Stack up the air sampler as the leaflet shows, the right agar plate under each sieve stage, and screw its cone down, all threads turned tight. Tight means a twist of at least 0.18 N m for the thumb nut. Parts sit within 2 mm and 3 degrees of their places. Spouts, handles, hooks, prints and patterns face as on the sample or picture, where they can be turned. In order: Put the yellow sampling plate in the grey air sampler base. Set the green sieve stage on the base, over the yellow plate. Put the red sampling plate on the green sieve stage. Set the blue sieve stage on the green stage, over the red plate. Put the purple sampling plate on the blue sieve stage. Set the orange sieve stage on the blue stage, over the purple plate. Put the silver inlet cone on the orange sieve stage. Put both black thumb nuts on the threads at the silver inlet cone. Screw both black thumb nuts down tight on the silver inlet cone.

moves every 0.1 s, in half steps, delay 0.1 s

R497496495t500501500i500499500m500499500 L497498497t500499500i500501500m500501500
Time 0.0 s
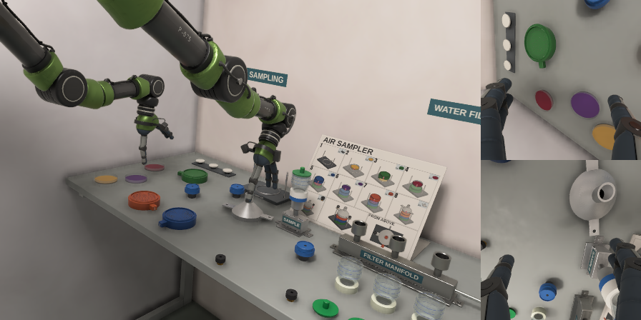C518 R524607531500600500551500586126t500425646i512574647m488574647e488520478 L431603607524588541455548425126t500575645i512426647m488426647e381541523

R488506495501504498500t500502500 L494500498497496500500t500491500i500509500m500509500
R477522496504512498500t500511504i500492503m500492503 L490500497494490500500t500488500i500512500m500512500
R457546495505522497500t500503500i500497500m500497500 L481502494487482502500t500489500i500511500m500511500
R437568496508534497500t500509503i500493502m500493502 L471504494482474503500t500496501i500503501m500503501
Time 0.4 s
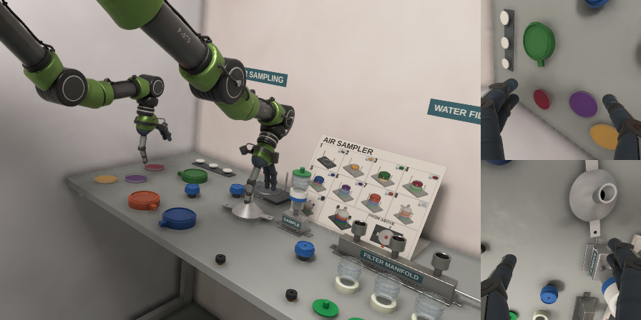C518 R523609531500600501554499584122t500431647i512570648m488570648e487521478 L430604607523589540457546422112t500566646i512436647m488436647e381540523

R417580492511542496500t500521504i500484504m500484504 L463506494476466503500t500483502i500512502m500512502
R402578485511548496500t500501500i500499500m500499500 L458508493476462503500t500495501i500504501m500504501
R387568474513550498500t500510501i500492501m500492501 L456508493473460503500t500483501i500513501m500513501
R377554462513550498500t500486496i500510497m500510497 L455510491476460503500t500506498i500495498m500495498
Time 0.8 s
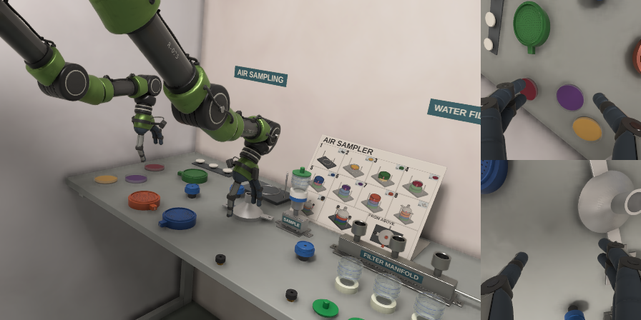C518 R510621531504600505572494569103t500441650i512561650m488561650e479535471 L425605606515593532472535411093t500554647i512444648m488444648e380537527

R369536450511546499500t500501500i500499500m500499500 L455510491475458502500t500508498i500495498m500495498
R366520438508542499500t500489496i500508497m500508497 L455510491476458503500
R368506429506538502500 L455508491477458502500t500505499
R372498422502532504500 L454508492477458502500
